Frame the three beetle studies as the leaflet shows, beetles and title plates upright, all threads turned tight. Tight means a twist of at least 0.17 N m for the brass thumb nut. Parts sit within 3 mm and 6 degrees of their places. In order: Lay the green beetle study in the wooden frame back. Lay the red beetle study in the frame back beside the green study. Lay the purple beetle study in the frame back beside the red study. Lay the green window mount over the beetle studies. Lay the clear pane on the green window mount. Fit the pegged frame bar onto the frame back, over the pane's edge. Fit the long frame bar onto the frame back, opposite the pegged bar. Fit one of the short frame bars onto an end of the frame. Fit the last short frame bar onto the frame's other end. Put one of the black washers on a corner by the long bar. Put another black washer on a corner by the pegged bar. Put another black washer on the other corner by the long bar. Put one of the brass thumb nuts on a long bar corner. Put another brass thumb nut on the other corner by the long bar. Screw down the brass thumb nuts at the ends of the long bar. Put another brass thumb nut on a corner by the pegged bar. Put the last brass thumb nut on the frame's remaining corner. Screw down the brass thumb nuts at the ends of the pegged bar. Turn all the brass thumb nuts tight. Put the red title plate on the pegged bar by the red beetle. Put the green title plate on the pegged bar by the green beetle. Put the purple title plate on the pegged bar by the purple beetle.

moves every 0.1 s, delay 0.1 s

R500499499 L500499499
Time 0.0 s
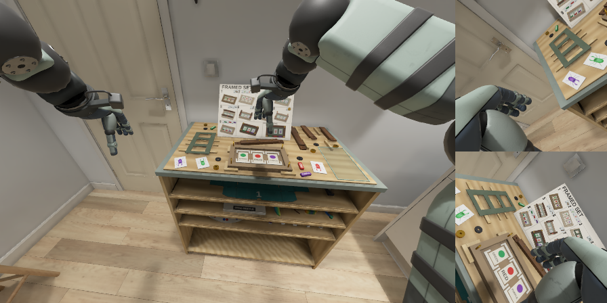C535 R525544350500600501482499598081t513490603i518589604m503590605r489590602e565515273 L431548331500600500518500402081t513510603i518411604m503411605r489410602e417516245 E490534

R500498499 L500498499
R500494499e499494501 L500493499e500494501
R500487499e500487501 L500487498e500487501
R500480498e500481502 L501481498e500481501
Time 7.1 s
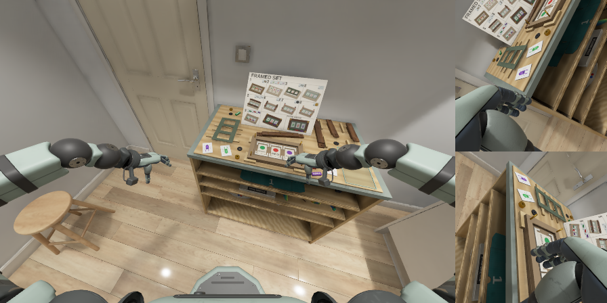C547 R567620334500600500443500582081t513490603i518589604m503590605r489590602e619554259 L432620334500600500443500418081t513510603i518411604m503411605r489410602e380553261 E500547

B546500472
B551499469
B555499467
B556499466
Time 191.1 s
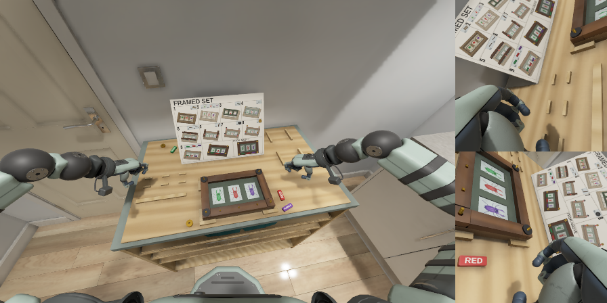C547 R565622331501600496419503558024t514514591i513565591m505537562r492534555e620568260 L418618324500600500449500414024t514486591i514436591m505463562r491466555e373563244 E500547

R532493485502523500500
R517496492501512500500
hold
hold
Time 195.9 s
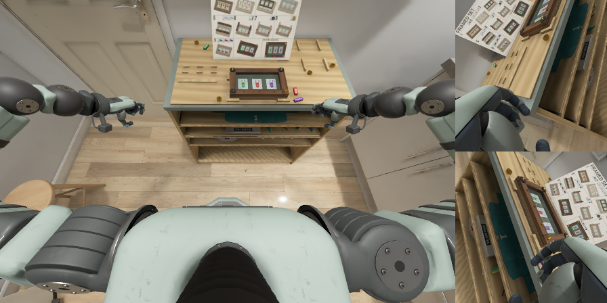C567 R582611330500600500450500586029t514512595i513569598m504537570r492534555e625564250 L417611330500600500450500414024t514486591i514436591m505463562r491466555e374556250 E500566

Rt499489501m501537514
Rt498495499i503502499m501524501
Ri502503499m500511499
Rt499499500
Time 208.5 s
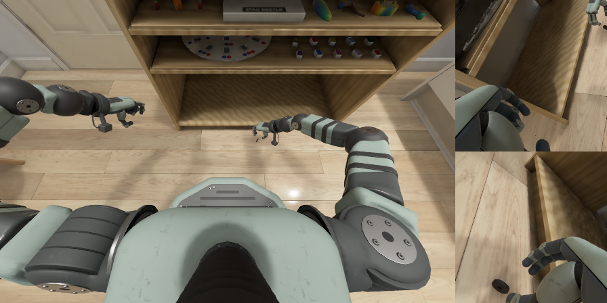C567 R542683354500600500417500556034t513516604i520562605m505562605r492534555e593591295 L418611330500600500450500414024t514486591i514436591m505463562r491466555e374556250 E500566

R499518502501497500500t500502500i500499500m500499500
R500516500t500506499i500498500m500497499r500500498
R501514500500499500500t500501500i500499500m501500500r500501500
R500513500t500502500m500498500r500501500
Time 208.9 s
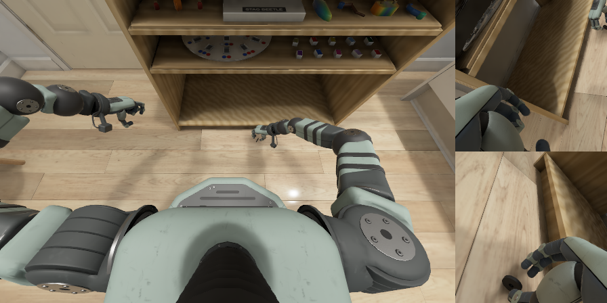C567 R542690355500600500415500553025t513521604i520559605m505558605r492534555e588596296 L418611330500600500450500414024t514486591i514436591m505463562r491466555e374556250 E500566

R500512500t500499500m500501500r500500501
R500508499t500499500
Rm500501500
hold
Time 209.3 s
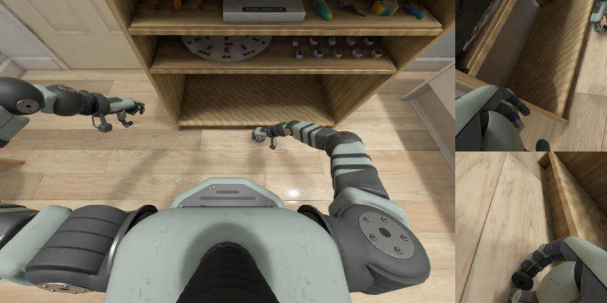C567 R542695355500600500415500553026t513520604i520558605m505559605r492534555e585599296 L418611330500600500450500414024t514486591i514436591m505463562r491466555e374556250 E500566

hold
Rt500502500i500497500m500497500
R500499500500501500500t500504500i500496500m500495500
Ri500496500
R500499500500500500500i500496500m500495500
Rt500503500i500496500m500495500
Ri500496500m500495500
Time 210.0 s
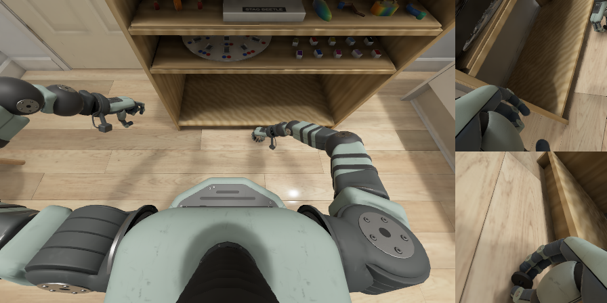C567 R542695355500600500415500553018t513524604i520554605m505554605r492534555e585599296 L418611330500600500450500414024t514486591i514436591m505463562r491466555e374556250 E500566

Rt500503500i500495500m500495500
Rt500503500i500495500m500495500
Rt500503500i500495500m500495500
Rt500503500i500495500m500495500
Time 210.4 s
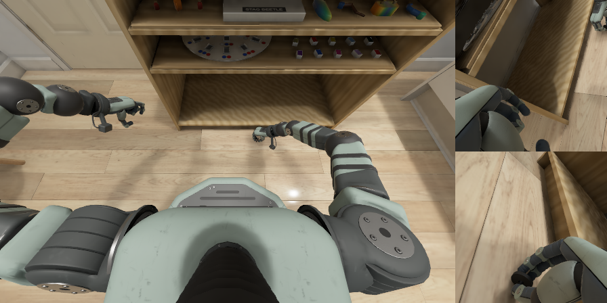C567 R542695355500600500415500553009t513527604i520549605m505548605r492534555e585599296 L418611330500600500450500414024t514486591i514436591m505463562r491466555e374556250 E500566

Rt499503501i500495500m500496500
R500498500t499503501i500495500m500497500
R500493500t500504500
R501486499t501504499i499498499m500498499
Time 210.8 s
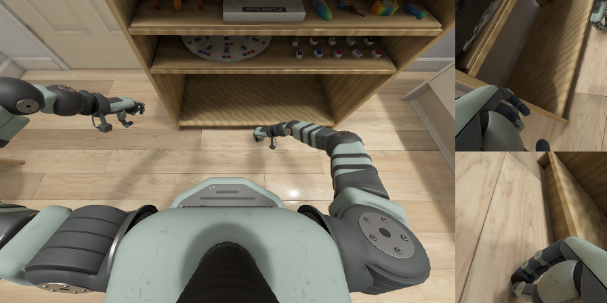C567 R542694355500600500415500553002t513529605i520544606m505543606r492534555e585599296 L418611330500600500450500414024t514486591i514436591m505463562r491466555e374556250 E500566

R502475497t501508496i498497498m500495497r500500498
R503466494t501510496i498496498m499494497e524479494
R503459493t501511496m499494497r500500497e526476492
R504456492t502512496i500499499e525474491
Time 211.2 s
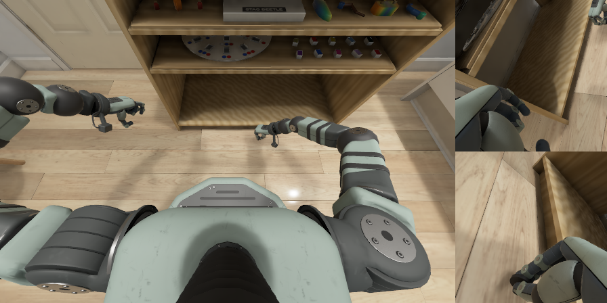C567 R542687354500600500415500553000t512529605i519541605m506542605r492534555e592592295 L418611330500600500450500414024t514486591i514436591m505463562r491466555e374556250 E500566

R506455492t502514495i500498498m500495497r500500498
R509457490500502500500t502512496i500499499m500496497r500500498
R515458489500505500500t502513496i500499499m500495497r500500498
R520458487500507501500i500499499m499495497r500500498
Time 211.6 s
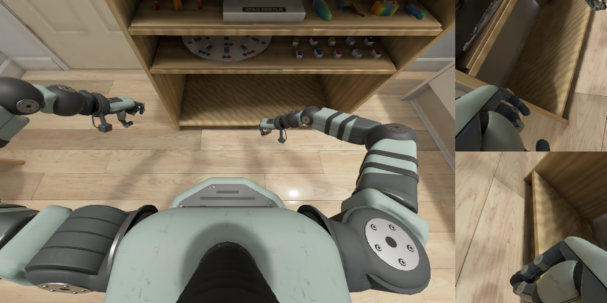C567 R545667350500600500416500554000t512530604i519540605m506542605r492534552e602581291 L418611330500600500450500414024t514486591i514436591m505463562r491466555e374556250 E500566

R524459486500508501500t502514495i499498498m499494497r500500498
R526460486500509500500r500501498e525484469
R527461486500510500500r500501498
R528461485500510500500t502511496i500499499m499495497
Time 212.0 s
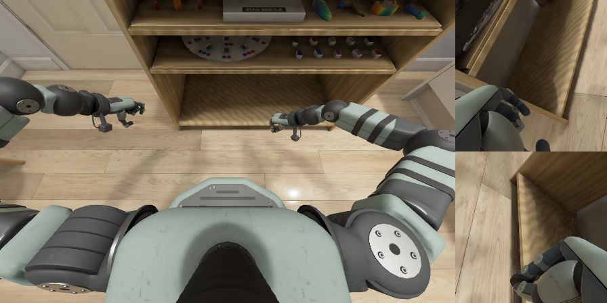C567 R555650344500600501423499563000t512530604i519541605m505542605r492534549e613573280 L418611330500600500450500414024t514486591i514436591m505463562r491466555e374556250 E500566

R527461485499510500500t502509497i500500499m499496498r500501498
R527460485499510500500
R527460485500510500500t502511496i500500499r500501499
R527461485500510500500t502510497
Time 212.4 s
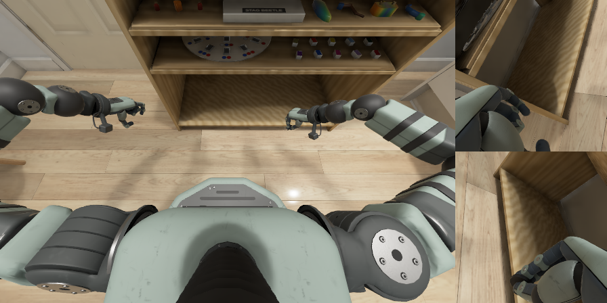C567 R566634338500600500433499574000t512530604i519541605m505542605r492536547e621567266 L418612330500600500450500414024t514486591i514436591m505463562r491466555e374556250 E500566

R527461486500510500500t502511496i500499499
R526463486499510500500t502510497i500500499
R522469488499508500500i500499499
R516477491500506500500t502512496i500499499m500495498
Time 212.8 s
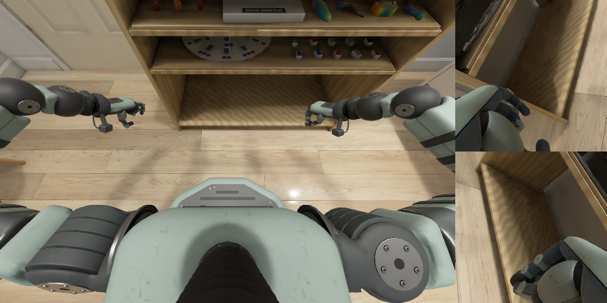C567 R578617332499600501445499583000t512530604i519541605m505542605r492536547e625564253 L417612330500600500450500414024t514486591i514436591m505463562r491466555e374556250 E500566

R509487496t501511496i500500499m500496498
Rt501510497i500500499
hold
hold
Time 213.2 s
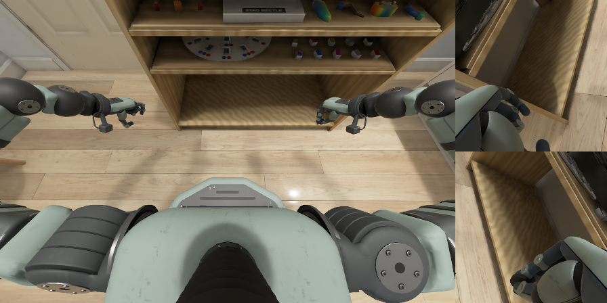C567 R582611330499600501449499586000t512530604i519541605m505542605r492536547e625564250 L417612330500600500450500414024t514486591i514436591m505463562r491466555e374556250 E500566

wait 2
R500499499 L500498499
R500496499 L500496499
R500491499e500494501 L500492500e500495500
R500487500e500488501 L500487500e500489501
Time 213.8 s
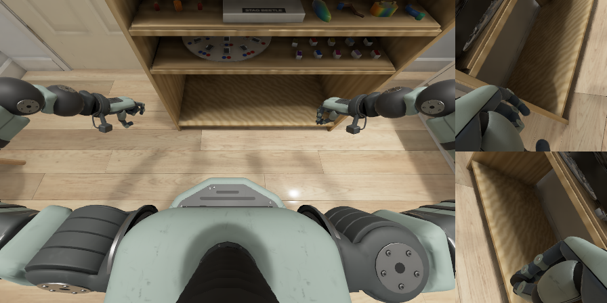C567 R582611330500600501449499586000t512530604i519541605m505542605r492536547e625564250 L417611330500600500450500414024t514486591i514436591m505463562r491466555e374556250 E500566

R500484500e500483501 L500483500e500483500
R500481500e500481501 L500480499e500481500
R500476500e500480502 L500477499e500479500
R500474499e500478502 L500475499e500478500
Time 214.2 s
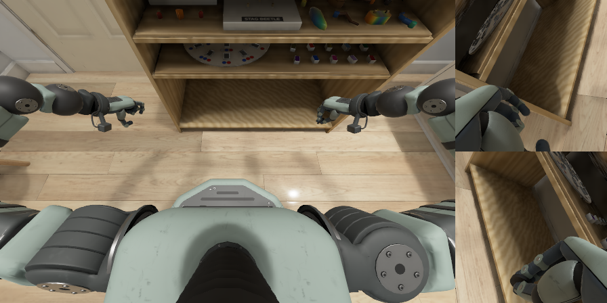C567 R582610330500600501449499586000t512530604i519541605m505542605r492536547e625564250 L417610330500600500450500414024t514486591i514436591m505463562r491466555e374556250 E500566

R500474499e500477501 L500474500e500476500
R500477500e500477501 L500477500e500477501
R500478500e500477501 L500477500e500477500
R500478499e500477501 L500478499e500477500
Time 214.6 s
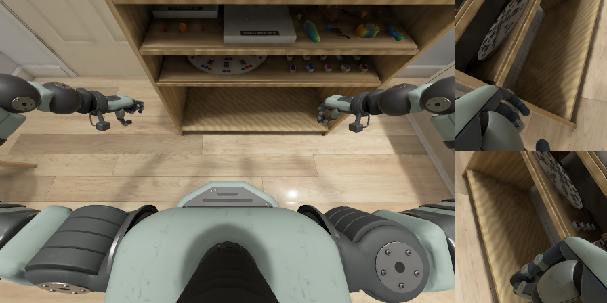C567 R582609330499600501449499586000t512530604i519541605m505542605r492536547e625564250 L417609330500600500450500414024t514486591i514436591m505463562r491466555e374556250 E500566

R500477499e500477501 L500477499e500477500
R500476499e500477501 L500476500e500476500
R500477500e500477501 L500477500e500477500
R500477500e500478501 L500477500e500477500
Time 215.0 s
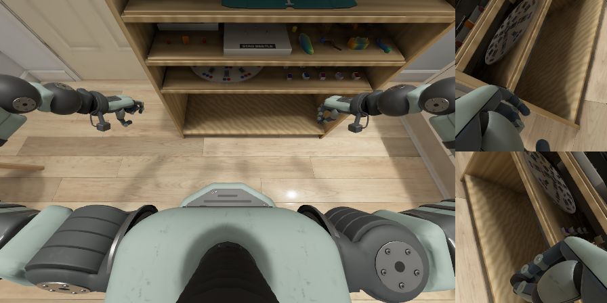C567 R582609330500600501449499586000t512530604i519541605m505542605r492536547e625564250 L417610330500600500450500414024t514486591i514436591m505463562r491466555e374556250 E500566

R500479500i500501500e500479501 L500479499e500479500
R500479499e500479501 L500479499e500479500
R500478499e500478501 L500478499e500478500
R500476499e500477501 L500476500e500477500
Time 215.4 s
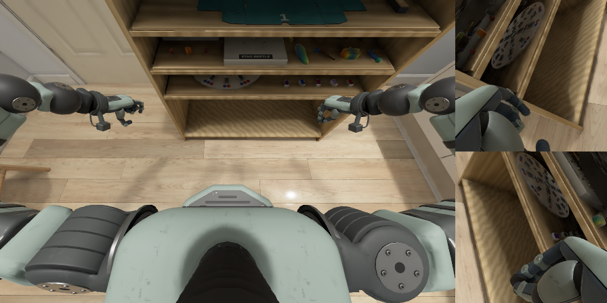C567 R582609330500600501449499586000t512530604i519541605m505542605r492536547e625564250 L417610330500600500450500414024t514486591i514436591m505463562r491466555e374556250 E500566

R500477500e500478501 L500478500e500478500
R500479500e500479501 L500480499e500479500
R500480500e500480501 L500480499e500479500
R500479499e500479501 L500478499e500479500
